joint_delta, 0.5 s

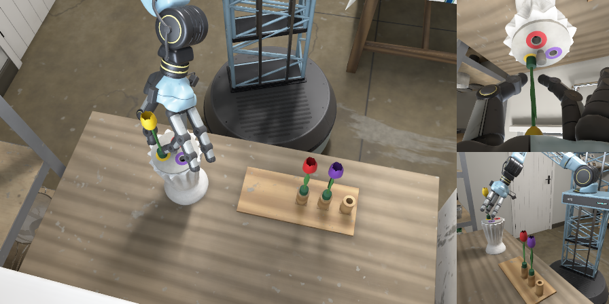R joints 93 57 77 127 -109 51 3, 600 -384 268, 46 -36 -82, 68 73 6, 20, tips 0 -23 176, 30 124 157, 0 21 178, -30 124 157. Torso joints 555. Camera 1119 -236 1152, -47 1 -88, 13 99 -6

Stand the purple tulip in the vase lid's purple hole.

R510471527553505512547500t500500500i500500501m500499500r500500501
